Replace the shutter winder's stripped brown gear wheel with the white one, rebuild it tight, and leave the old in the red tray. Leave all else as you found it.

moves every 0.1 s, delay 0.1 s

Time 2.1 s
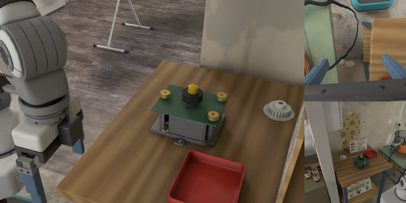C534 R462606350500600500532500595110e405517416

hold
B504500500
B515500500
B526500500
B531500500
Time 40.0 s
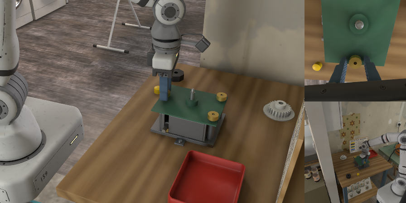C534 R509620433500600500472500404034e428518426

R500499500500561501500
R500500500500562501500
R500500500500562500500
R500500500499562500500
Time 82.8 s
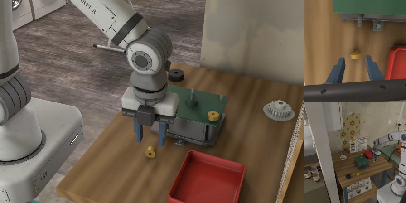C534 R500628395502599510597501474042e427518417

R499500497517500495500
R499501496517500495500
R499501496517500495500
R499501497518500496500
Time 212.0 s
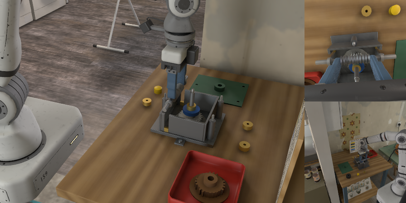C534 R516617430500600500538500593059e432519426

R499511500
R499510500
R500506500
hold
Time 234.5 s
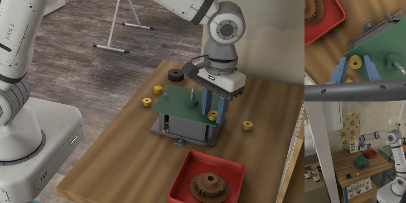C534 R537621409500600500427500569034e452526419

R500500500500441500500
R500500500500442500500
R500500500500442500500
R500500500500442500500
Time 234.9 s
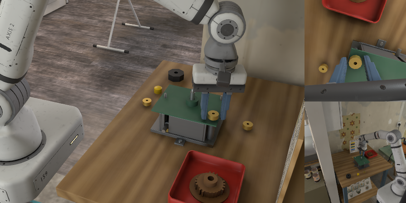C534 R537621409500600500400500491034e452527419

R499500500500441500500
R500499500500445500500
R500499500500465500500
hold
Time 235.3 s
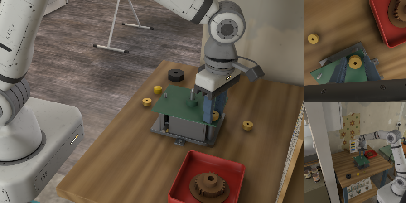C534 R537620409500600500437500423034e452527419

R500500500500498500500
hold
hold
R500500500500500500466
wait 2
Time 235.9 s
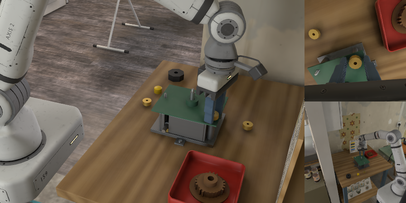C534 R537621409500600500441500420034e452527419

hold
hold
hold
R499500500500504500500
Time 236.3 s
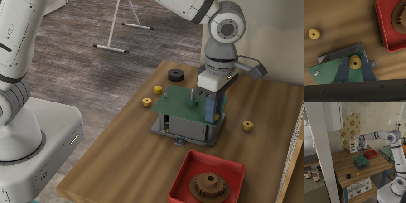C534 R537621409500600500441500420023e452527419

R499500500500524500500
R499500500500545500500
R499500500500556500500
R499500500500558500500
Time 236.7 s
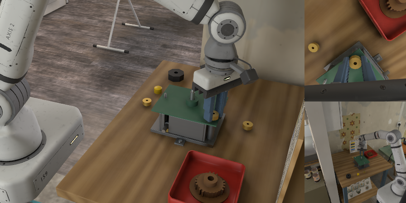C534 R537621409500600500412500452023e452527419

R500500500500558500500
R500500500500558500500
R500500500500559500500
R500500500500559500500
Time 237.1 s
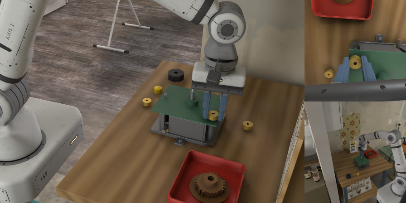C534 R537621409500600500406500533023e452527419

R500500500500558500500
R500500500499558500500
R500500500499559500500
R500500500500559500500
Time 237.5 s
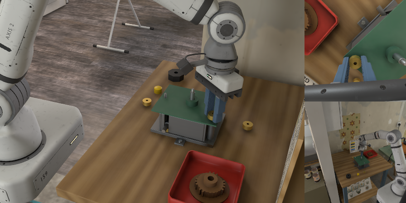C534 R536621409500600500463500593023e452526419

R500500500500558500500
R500500500500558500500
R500500500500559500500
R500500500500559500500
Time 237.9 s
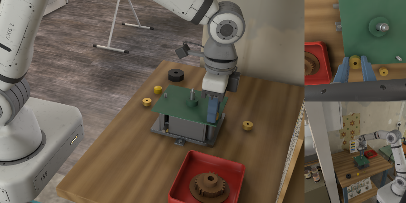C534 R536621409500600500545500589023e452526419

R500500500500558500500
R500500499500558500500
R500500499500558501500
R500500499500559501500
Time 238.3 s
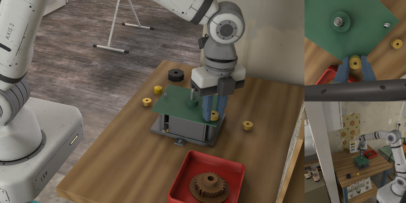C534 R537621409500600500597500526023e452526419

R500500499500559500500
R500500499499558500500
R500500499499558501500
R500500499500559501500
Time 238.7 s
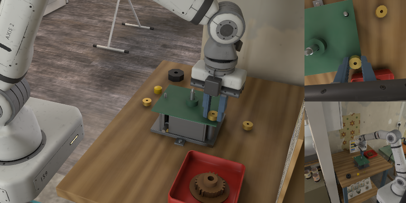C534 R537621409500600500577500436023e452527419

R499500499500559500500
R499500499500554500500
R499500499500535500500
hold
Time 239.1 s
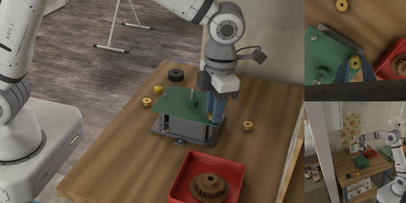C534 R537621409500600500520500402023e452526419

hold
hold
R500500500500500500500
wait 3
R500500500500500500511
hold
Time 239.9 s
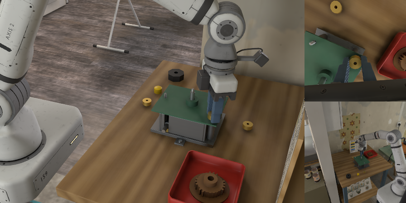C534 R537621409500600500514500401023e452527419

hold
hold
R499499500500491500500
R499499500500469500500
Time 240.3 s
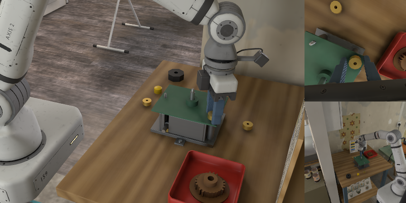C534 R537621409500600500514500401034e452527419

R499500500500450500500
R500500500500443500500
R500500500500442500500
R500500500500442500500
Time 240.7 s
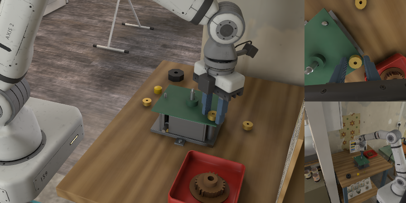C534 R536621409500600500568500426034e452526419

R500500500500442500500
R500500500500441500500
R500499500500441500500
R500499500500442500500
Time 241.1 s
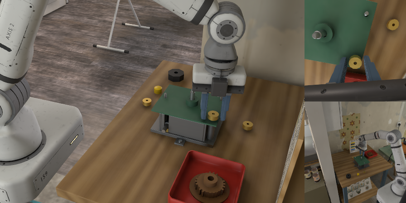C534 R537621409500600500600500502034e452527419

R500500500500442500500
R500500500500442500500
R500500500500442500500
R500500500500441500500
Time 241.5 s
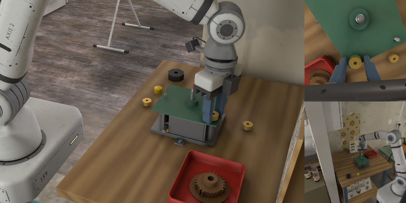C534 R537621409500600500565500576034e452526419

R500500500500441500500
R499500500500442501500
R499499500500442501500
R500500500500442500500
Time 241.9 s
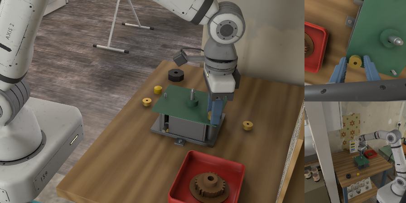C534 R537621409500600500486500599034e452527419

R500500500500441500500
R500500500500441500500
R500499500501442500500
R500499500501442500500
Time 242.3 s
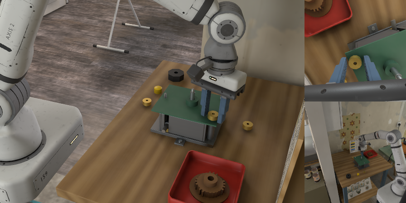C534 R536621409500600500416500555034e452527419

R500500500500442500500
R500500500500442499500
R500500500500442500500
R500499500500441500500
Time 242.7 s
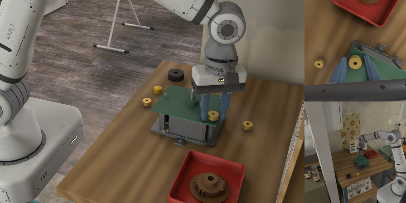C534 R537621409500600500403500475034e452527419

R500500500500450500500
R500500500500472500500
R500500500500491500500
R500500500
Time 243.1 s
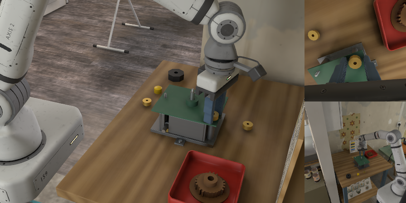C534 R537621409500600500440500420034e452527419

hold
R500499500500500500466
hold
R500500500
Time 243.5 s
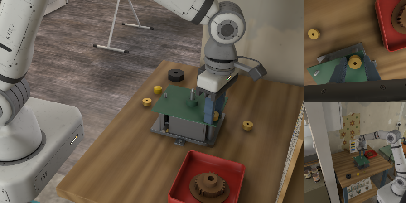C534 R537621409500600500441500420034e452527419

hold
hold
hold
R500500500500509500500
R499500500500531500500
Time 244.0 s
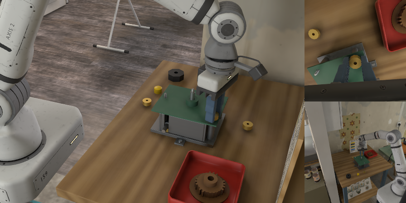C534 R537621409500600500441500420023e452527419

R499500500500550500500
R499500500500557500500
R500500500500558500500
R500500500500558500500
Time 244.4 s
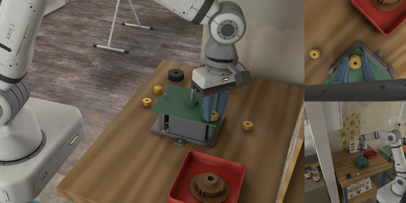C534 R537621409500600500405500467023e452527419

R500500500500558500500
R500500500499559500500
R500500500499559500500
R500500500500558500500
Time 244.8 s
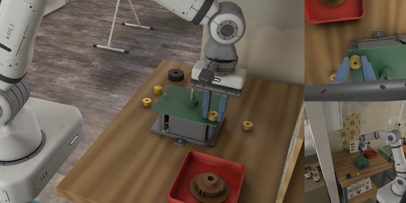C534 R537621409500600500413500549023e452527419

R500500500500558500500
R500500500500559500500
R500500500500559500500
R500500500500558500500
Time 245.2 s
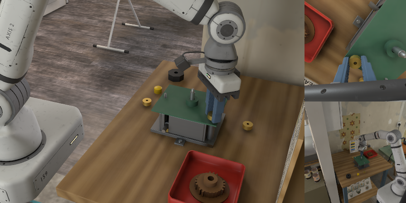C534 R537621409500600500479500598023e452527419

R500500500500558500500
R500500500500558500500
R500500500500559500500
R500500499500559501500
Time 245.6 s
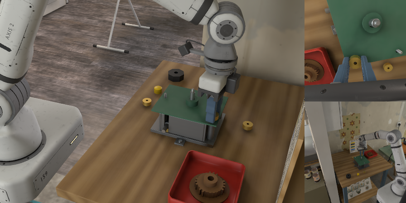C534 R537621409500600500559500581023e452526419

R500500499500558501500
R500500499499558500500
R500500499499559500500
R500500499499559500500
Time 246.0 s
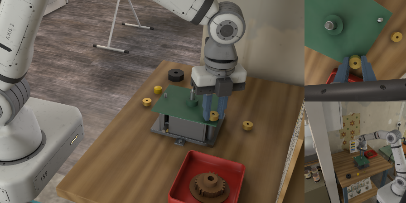C534 R537621409500600500600500509023e452527419

R500500499500558500500
R500500499500558501500
R499500499500558501500
R499500499500559500500
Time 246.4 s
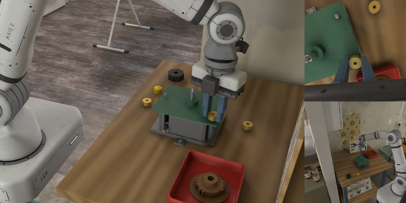C534 R537621409500600500573500432023e452527419

R499500499500550500500
R499500500500528500500
hold
hold
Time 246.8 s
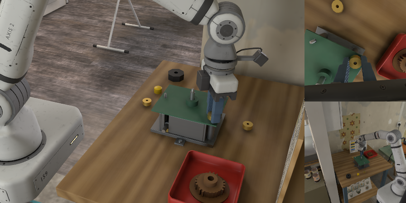C534 R537621409500600500515500401023e452526419

R499500500500500501511
hold
hold
hold
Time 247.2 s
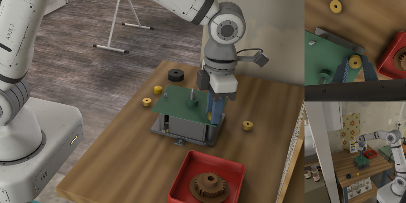C534 R536621409500600500514500401032e452527419

R500500500500498500500
R500500500500480499500
R500500500500456499500
R500499500500442500500
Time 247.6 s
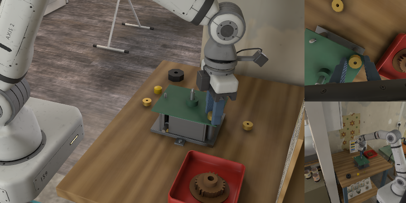C534 R536621409500600500525500403034e452527419

R500500500500439500500
R500500500500438500500
R500500500500438500500
R500499500500438500500
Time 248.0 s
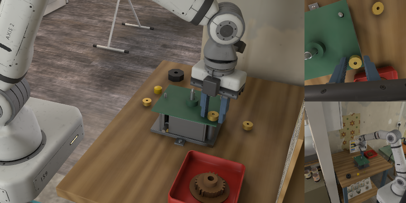C534 R536621409500600500590500456034e452526419

R500500500500438500500
R500500500500438500500
R500500500500438500500
R500500500500438501500
